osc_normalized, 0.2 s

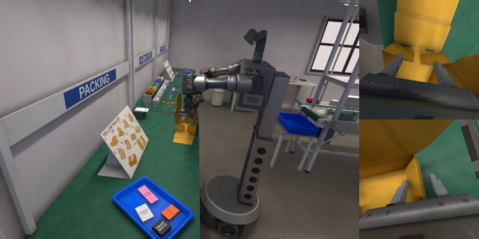R 511 -169 48, 47 3 -88, 6 -100 0, 52. L 474 47 85, 1 -1 -100, 100 4 1, 75. Base. Camera 254 1450 774, 17 -89 -42, -97 -23 8

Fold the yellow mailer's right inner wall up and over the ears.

[0.006, -0.028, -0.041, 0.009, -0.001, -0.001, 0.14, 0.000, 0.000, 0.000, 0.000, 0.000, 0.000, -0.38, 0.000, 0.000, 0.000]
